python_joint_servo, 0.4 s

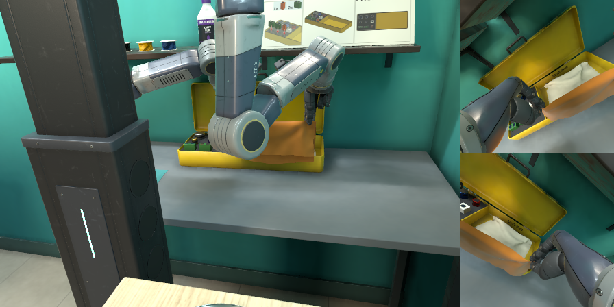R joints -21 -6 56 112 32 -75 -33, 400 -327 180, 8 8 -99, 100 3 9, 0, tips 14 34 124, 22 46 124, 6 48 125, -10 43 56, -22 41 51. L joints -17 27 -58 90 -18 -90 76, 392 -120 181, 9 -7 -99, -100 -4 -9, 0, tips 12 -41 122, 24 -46 124, 6 -52 123, -10 -43 56, -22 -42 51. Torso joints 661. Base. Camera -551 -370 480, 88 27 -39, 26 -96 -6
right.servo_j([-0.373, -0.106, 0.984, 1.946, 0.560, -1.312, -0.578])
right.gripper.move(0.000)
right.move_thumb(0.014, 0.034, 0.124)
right.move_index(0.022, 0.046, 0.124)
right.move_middle(0.006, 0.048, 0.125)
right.move_ring(-0.010, 0.043, 0.056)
right.move_little(-0.022, 0.041, 0.051)
left.servo_j([-0.297, 0.469, -1.018, 1.564, -0.306, -1.574, 1.331])
left.gripper.move(0.000)
left.move_thumb(0.012, -0.041, 0.122)
left.move_index(0.024, -0.046, 0.124)
left.move_middle(0.006, -0.052, 0.123)
left.move_ring(-0.010, -0.043, 0.056)
left.move_little(-0.022, -0.042, 0.051)
torso.move(0.661)
base.move(0.000, 0.000, 0.000)

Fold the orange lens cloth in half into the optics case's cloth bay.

right.servo_j([-0.366, 0.076, 0.998, 1.846, 0.440, -1.336, -0.644])
right.move_thumb(0.016, 0.052, 0.118)
right.move_index(0.021, 0.041, 0.121)
right.move_middle(0.005, 0.040, 0.121)
right.move_little(-0.021, 0.041, 0.051)
left.servo_j([-0.280, 0.528, -0.973, 1.480, -0.259, -1.497, 1.288])
left.move_thumb(0.016, -0.051, 0.119)
left.move_index(0.020, -0.038, 0.121)
left.move_middle(0.006, -0.052, 0.122)
left.move_little(-0.021, -0.042, 0.051)
